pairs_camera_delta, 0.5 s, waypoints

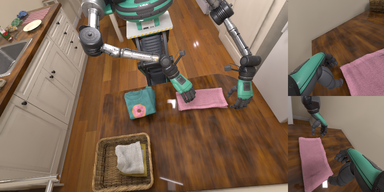R 220 -15 748, 25 51 83, 65 54 -53, 60, tips 15 9 124, 21 84 126, 4 84 125, -13 85 122, -28 87 109. L 472 26 764, -4 49 87, -5 -87 49, 50, tips 15 -14 124, 21 -79 125, 4 -80 126, -13 -80 122, -27 -82 109. Base. Camera 1556, -20 -54 -82

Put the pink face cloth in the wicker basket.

R: position x=+8 y=-9 z=-8 rotation rx=-1.8 ry=-3.9 rz=-4.5 grip=-1 thumb thumb_x=+0 thumb_y=+0 thumb_z=+0 index index_x=+0 index_y=+0 index_z=+0 middle middle_x=+0 middle_y=-1 middle_z=+0 ring ring_x=+0 ring_y=+0 ring_z=+0 little little_x=+0 little_y=+0 little_z=+0 | L: position x=+4 y=-4 z=-4 rotation rx=-1.2 ry=+0.0 rz=+0.4 grip=+3 thumb thumb_x=+0 thumb_y=+2 thumb_z=+0 index index_x=+0 index_y=-2 index_z=+0 middle middle_x=+0 middle_y=-1 middle_z=+0 ring ring_x=+0 ring_y=-1 ring_z=+0 little little_x=+0 little_y=-2 little_z=+0 | base forward=-1 left=+0 turn_left=+0.0
